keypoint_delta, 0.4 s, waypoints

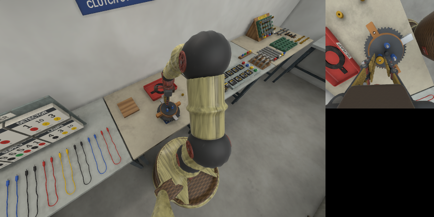R 35 731 519, 0 100 -1, 8 -1 -100, 30. Camera 880, 0 85 53, 100 0 0

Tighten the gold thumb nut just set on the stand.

R500499500463501479538501522
